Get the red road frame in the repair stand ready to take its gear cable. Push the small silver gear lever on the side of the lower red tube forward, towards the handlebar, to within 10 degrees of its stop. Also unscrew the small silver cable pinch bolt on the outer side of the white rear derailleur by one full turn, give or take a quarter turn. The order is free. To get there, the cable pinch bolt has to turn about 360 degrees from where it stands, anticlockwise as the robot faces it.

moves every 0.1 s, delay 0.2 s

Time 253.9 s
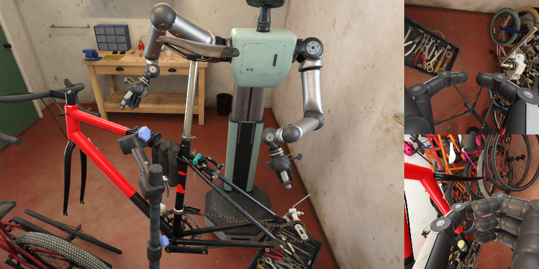C534 R404638516441563449511569572000t500500645i523511608m500511608r477511608e462535512 L594688428534578448476454415010t500515629i523398629m500487631r477397629e639650507

L503500499501494516500
L504500499500495516500
L505500498499495517500
L504501499497495517500
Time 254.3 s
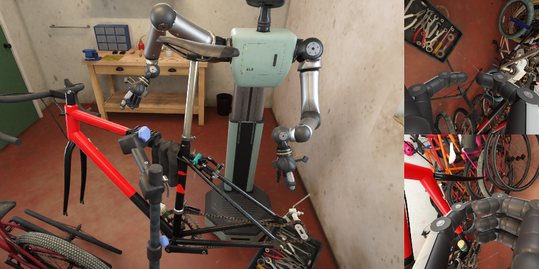C534 R404638516441563449511569572000t500500645i523511608m500511608r477511608e462535512 L594689427518587453495453412010t500515629i523398629m500487631r477397629e638654512

L504501499496495517500
L504501499495495517500
L504501500494495517500
L503501500492496516500
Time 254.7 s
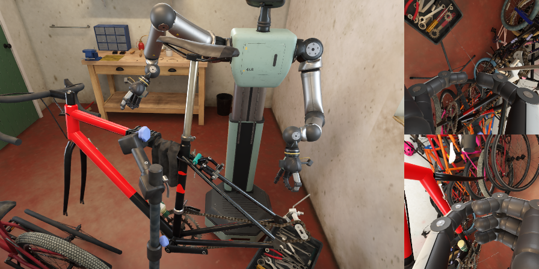C534 R404638516441563449511569572000t500500645i523511608m500511608r477511608e462535512 L595689426499587450515451414010t500515629i523398629m500487631r477397629e646656517

L503501500490497515500
L504502501489497514500
L503502501488497514500
L503502500487498513500
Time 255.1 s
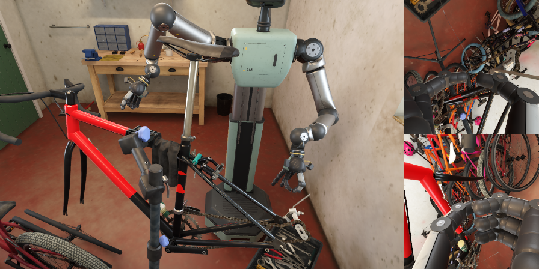C534 R404638516441563449511569572000t500500645i523511608m500511608r477511608e462535512 L596690425484578440532446422010t500515629i523398629m500487631r477397629e664653521

L503502500486498512500
L503503500485498511500
L503503500484498509500
L504503500483498507500
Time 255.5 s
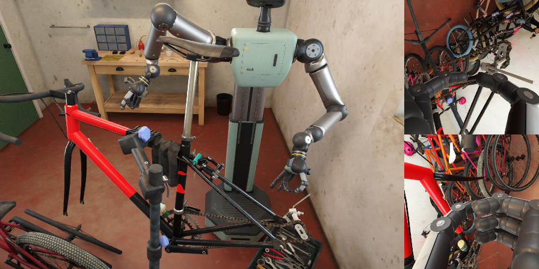C534 R404638516441563449511569572000t500500645i523511608m500511608r477511608e462536512 L596691424473561426545440434010t500515629i523398629m500487631r477397629e678649528

L503503500482498507500
L503503500482498506500
L503502500482498505500
L502503500482499504500
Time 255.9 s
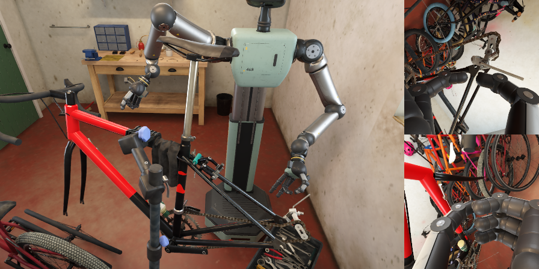C534 R404638516441563449511569572000t500500645i523511608m500511608r477511608e462536512 L597692423469538413554431451010t500515629i523398629m500487631r477397629e678651535

L502502499482500502500
L502503499482500501500
L503503499482500501500
L502503499482500500500
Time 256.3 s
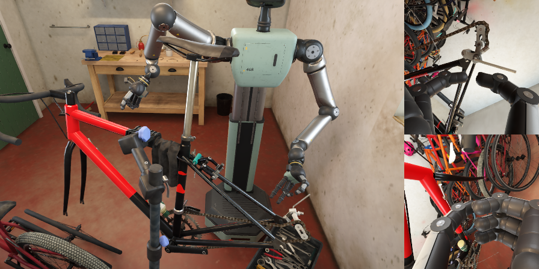C534 R404638516441563449511569572000t500500645i523511608m500511608r477511608e462536512 L598692423469513406557423471010t500515629i523398629m500487631r477397629e673655538

L502502499482500499500
L502502499481500498500
L502502500484501498500
L501501501490501499500
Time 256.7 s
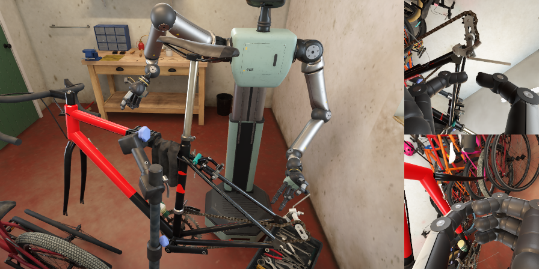C534 R404638516441563449511569572000t500500645i523511608m500511608r477511608e462536511 L599693422469487406557418492010t500515629i523398629m500487631r477397629e664659538

hold
L501499501499500500500
hold
L501499500
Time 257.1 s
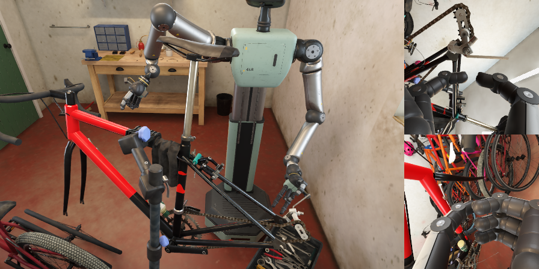C534 R404638516441563449511569572000t500500645i523511608m500511608r477511608e462536512 L599694422467476409555417502010t500515629i523398629m500487631r477397629e656661536

hold
hold
hold
hold
L501499501
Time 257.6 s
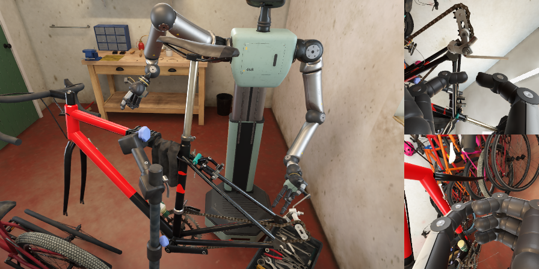C534 R404638516441563449511569572000t500500645i523511608m500511608r477511608e462536512 L599694421467476409555417502010t500515629i523398629m500487631r477397629e656661536

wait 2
Lt500498501i500502502m500500501r500502502
Lt500489506i500517513m500502509r500514511
Lt500472509i500551526m500503518r500552527
Lt500457504i500571525m500502521r500572525
Lt500454494i500574513m500504514r500576514
Lt500465488
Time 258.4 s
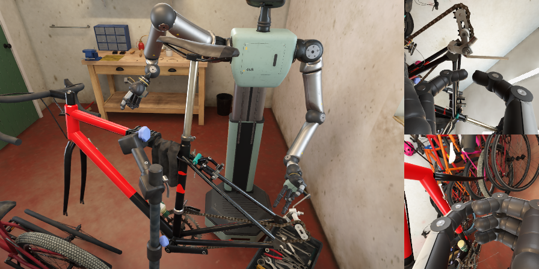C534 R404638516441563449511569572000t500500645i523511608m500511608r477511608e462536512 L599694421467476409555417502001t500506636i523416643m500487641r477414642e655661536

Lt500474485m500514499
Lt500486489i500511498m500519498r500510498
Lt500492493i500510493m500524493r500511493
Lt500505497i500507480m500526479r500507480
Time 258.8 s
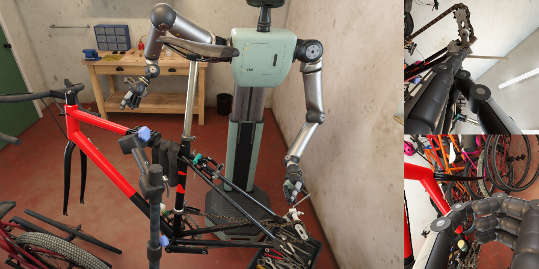C534 R404638516441563449511569572000t500500645i523511608m500511608r477511608e462536512 L599694421467476409555417502000t500479643i523486656m500468658r477486656e655661536

Lt500517501i500502463m500519460r500503463
Lt500521501i500493464m500516458r500492464
Lt500517503i500490477m500516465
Lt500508500m500507482
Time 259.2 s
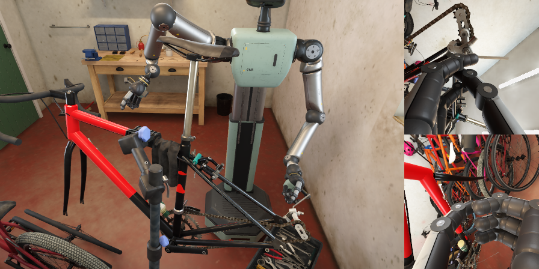C534 R404638516441563449511569572000t500500645i523511608m500511608r477511608e462536512 L599694421467476409555417502000t500482640i523500634m500473646r477501634e655661536

Lt500507501i500495497m500499496r500495497
Lt500505502i500497497m500499497r500497497
L500499498t500503502i500498497m500501496r500498497
L497499491m500501496
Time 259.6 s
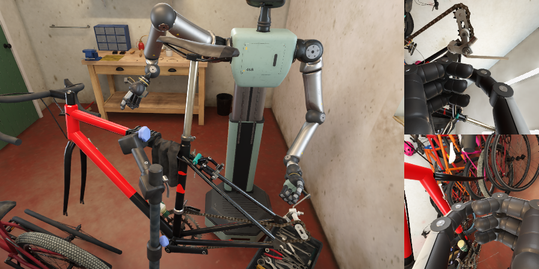C534 R404638516441563449511569572000t500500645i523511608m500511608r477511608e462536512 L599694421467476409555417502000t500498642i523491611m500486614r477491611e656661536

L494499485500500501500t500500501m500501498
L493500484
L495500488500500501500t500499501
L498499495m500501499
